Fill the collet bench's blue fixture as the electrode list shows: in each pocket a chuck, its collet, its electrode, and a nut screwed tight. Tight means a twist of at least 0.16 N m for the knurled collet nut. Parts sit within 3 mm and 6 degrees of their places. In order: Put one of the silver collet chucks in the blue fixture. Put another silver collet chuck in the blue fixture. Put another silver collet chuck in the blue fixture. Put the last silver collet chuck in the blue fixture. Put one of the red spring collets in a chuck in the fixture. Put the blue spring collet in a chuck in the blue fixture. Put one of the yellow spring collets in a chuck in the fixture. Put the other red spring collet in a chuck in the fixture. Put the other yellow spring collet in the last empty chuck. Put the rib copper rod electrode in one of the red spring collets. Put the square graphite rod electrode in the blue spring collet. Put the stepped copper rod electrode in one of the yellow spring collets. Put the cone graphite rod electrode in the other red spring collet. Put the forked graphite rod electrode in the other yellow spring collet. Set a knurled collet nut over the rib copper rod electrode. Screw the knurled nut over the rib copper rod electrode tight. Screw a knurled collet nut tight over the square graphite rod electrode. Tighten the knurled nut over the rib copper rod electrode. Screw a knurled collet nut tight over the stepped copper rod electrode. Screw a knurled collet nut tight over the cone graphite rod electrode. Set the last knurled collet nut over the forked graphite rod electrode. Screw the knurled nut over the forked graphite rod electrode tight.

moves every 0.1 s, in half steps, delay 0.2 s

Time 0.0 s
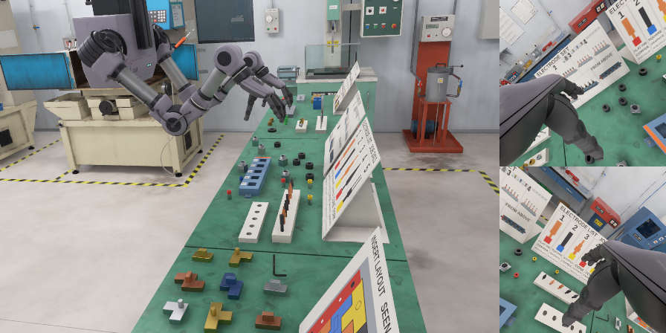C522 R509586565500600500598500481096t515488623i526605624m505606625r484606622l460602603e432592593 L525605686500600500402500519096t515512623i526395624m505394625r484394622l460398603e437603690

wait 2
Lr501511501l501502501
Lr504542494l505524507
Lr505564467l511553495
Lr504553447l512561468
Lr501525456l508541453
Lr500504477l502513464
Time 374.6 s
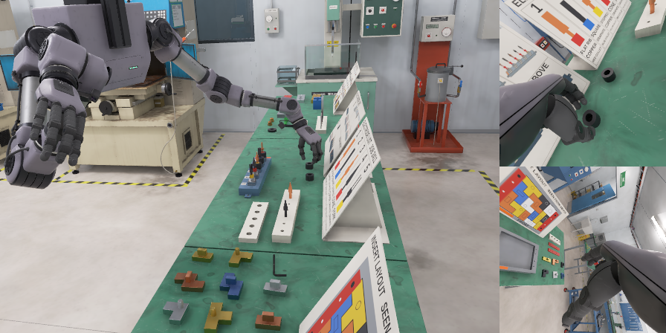C522 R416556411472582450570481431096t515488623i526605624m505606625r484606622l460602603e367583471 L556657647500600500431500573044t515483624i523424625m505424625r489460566l473462559e465581663

L501526499m500505500
L500520500500500500500t500496500i500505500m500505500
L500512500t500496500i500505500m500505500
L501506501i500505500m500505500
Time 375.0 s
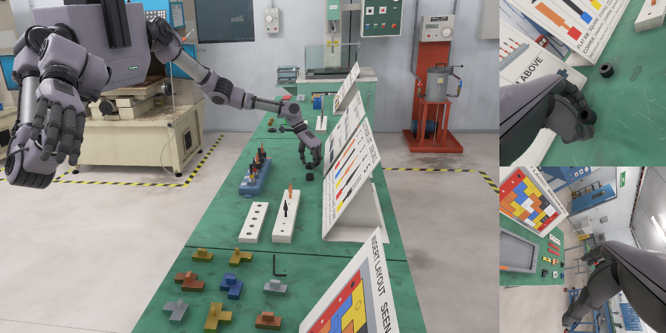C522 R416556411472582450570481431096t515488623i526605624m505606625r484606622l460602603e367583471 L556662647500600500431500572036t515479624i523429625m505429625r489460566l473462559e467581658

Lt500496500i500505500m500505500
Lt500496500i500505500m500506500
Lt500501500i500501500m500503500
Lt501493499i500503499m500503498
Lt501484496i499507498m500506497r500500497l500500498
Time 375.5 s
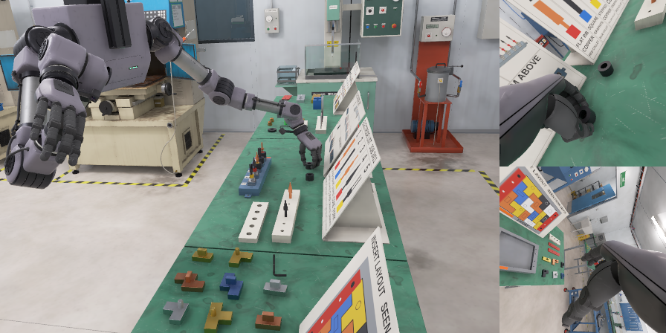C522 R416556411472582450570481431096t515488623i526605624m505606625r484606622l460602603e367583471 L556662647500600500431500572028t515477624i522434626m505435626r489460566l473462559e468581657

Lt502477494i499510497m500509496
Lr500500497l500500497
Lt502479494i499511497m500511496r500500497
Ll500500498
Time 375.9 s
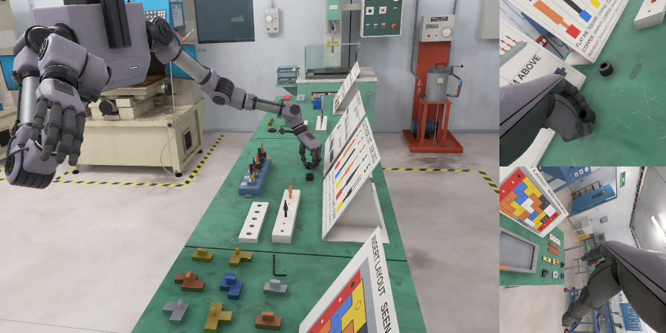C522 R416556411472582450570481431096t515488623i526605624m505606625r484606622l460602603e367583471 L556662647500600500431500572025t515475624i522434625m505435625r489460563l473462557e468581658

L500498500r500500497l500500498
L500486500500494500500r500499497l500500498
L500470500500488500500
L493450499500484500500r500499497l500499498
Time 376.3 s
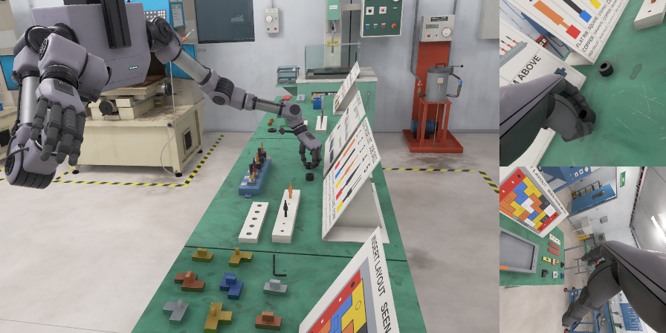C522 R416556411472582450570481431096t515488623i526605624m505606625r484606622l460602603e367583471 L556661647500600500430500571025t515475624i522434625m505435625r489460559l473462555e467582659

L484432493500480500500
L469424483500478500500
L453422470500478500500r500499499l500499498
L438428460499478501500
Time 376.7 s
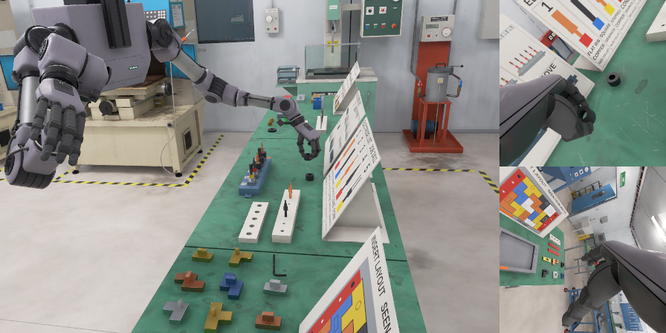C522 R416556411472582450570481431096t515488623i526605624m505606625r484606622l460602603e366583470 L552648645500600501420499561025t515475624i522434625m505435625r488459557l473461553e456580672

L428440456499478501500
L421452452497478500500
L417462448497478500500
L414470448499478501500
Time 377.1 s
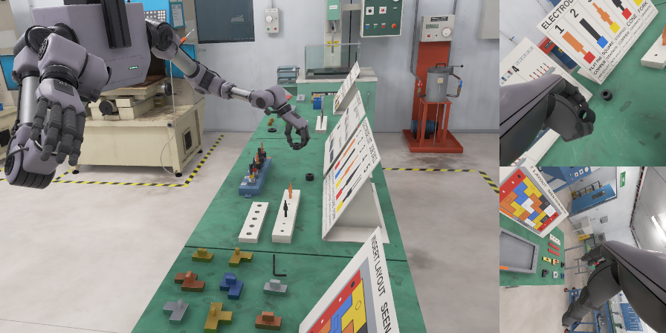C522 R416556411472582450570481431096t515488623i526605624m505606625r484606622l460602603e366583470 L537634636500600501412500547025t515475624i522434625m505435625r488458556l472461551e445573686

L412478446499478501500
L412486446499478501500
L412490446500478503500
L417496451501478501500
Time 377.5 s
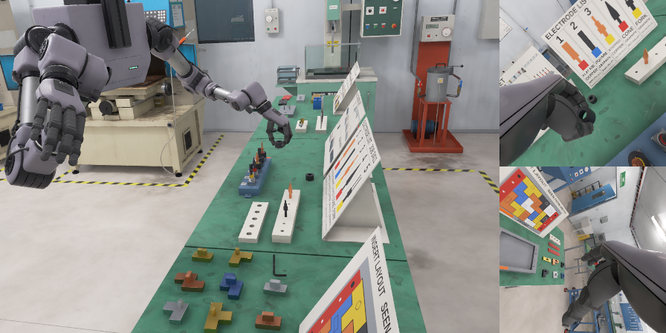C522 R416556411472582450570481431096t515488623i526605624m505606625r484606622l460602603e366583471 L519629625500600500405500532025t515475624i522434625m505435625r488458556l472461551e433579686

L428502456501478501500
L441508463499478501500
L453510470499478501500
L470512482501484501500
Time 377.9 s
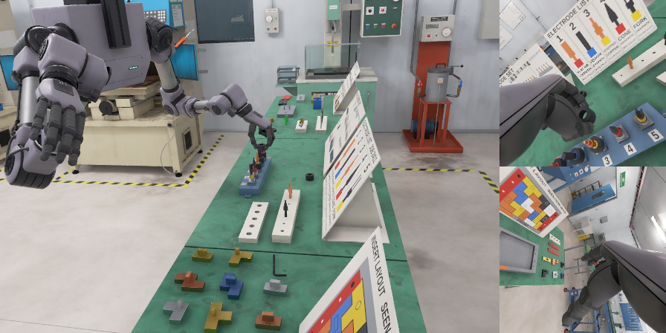C522 R416556411472582450570481431096t515488623i526605624m505606625r484606622l460602603e367583471 L503628615501600499401501515025t515475624i522434625m505435625r488458556l472461551e412597665

L484510490501490501500
L494508494501494501500
L497506497
L499502499500498500500
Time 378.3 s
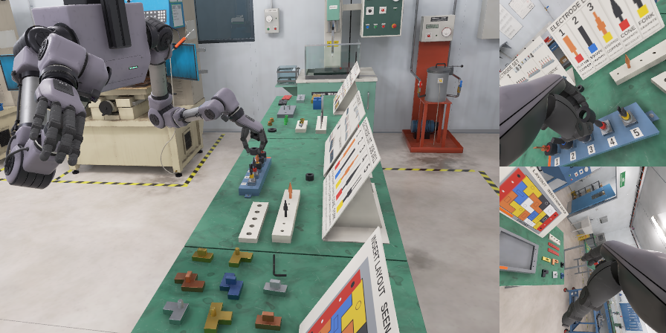C522 R416556411472582450570481431096t515488623i526605624m505606625r484606622l460602603e367583471 L498631612500600500400500505025t515475624i522434625m505435625r488458556l472461551e404602652

hold
hold
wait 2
L499506499
L499512499
